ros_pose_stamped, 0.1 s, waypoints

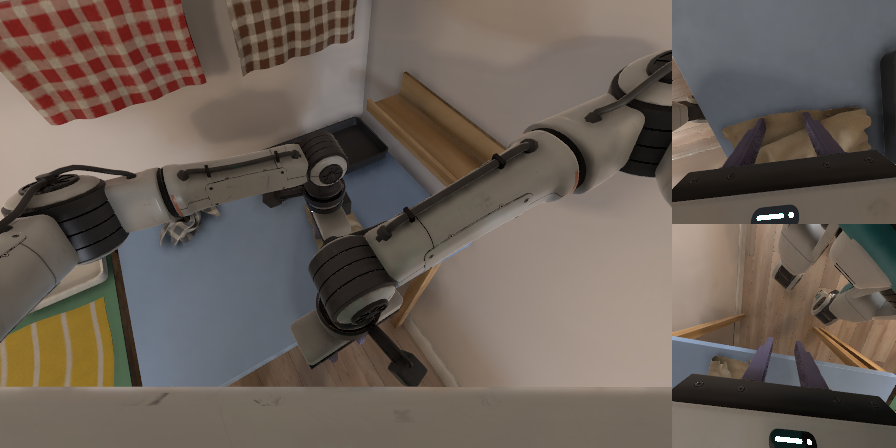R 248 -14 72, 0 0 -100, -53 85 0, 40. L 456 20 14, 0 0 -100, 93 36 0, 70. Base. Head 0 56. Camera 141 0 573, 56 0 -83, 0 -100 0
right_pose: {position: {x: 0.2475, y: -0.0142, z: 0.0718}, orientation: {x: 0.274, y: -0.962, z: 0.002, w: 0.000}}
right_gripper: {position: 0.0398}
left_pose: {position: {x: 0.4560, y: 0.0201, z: 0.0139}, orientation: {x: -0.566, y: -0.825, z: -0.001, w: 0.002}}
left_gripper: {position: 0.0696}
base: {forward: 0.0000, left: 0.0000, turn_left: 0.000}
head: {pan: 0.000, tilt: 0.976}

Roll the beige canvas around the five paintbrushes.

right_pose: {position: {x: 0.2479, y: -0.0142, z: 0.0720}, orientation: {x: 0.274, y: -0.962, z: 0.003, w: -0.002}}
left_pose: {position: {x: 0.4517, y: 0.0287, z: 0.0119}, orientation: {x: -0.566, y: -0.824, z: 0.002, w: 0.004}}
left_gripper: {position: 0.0697}
base: {forward: -0.0002, left: 0.0000, turn_left: 0.000}
head: {pan: -0.003, tilt: 0.973}
